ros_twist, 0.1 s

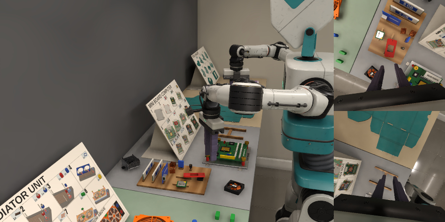R 370 -310 168, 0 0 -100, -97 -23 0, 26. L 398 204 108, 0 -1 -100, 59 -81 1, 37. Base. Camera 193 1304 722, 31 -88 -36, -95 -32 -3

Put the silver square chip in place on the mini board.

right_twist: {linear: {x: 0.000, y: 0.000, z: 0.000}, angular: {x: 0.00, y: 0.00, z: 0.00}}
right_gripper: {position: 0.026}
left_twist: {linear: {x: 0.125, y: 0.132, z: 0.014}, angular: {x: -0.04, y: 0.00, z: 1.59}}
left_gripper: {position: 0.037}
cmd_vel: {linear: {x: 0.000, y: 0.000}, angular: {z: 0.00}}
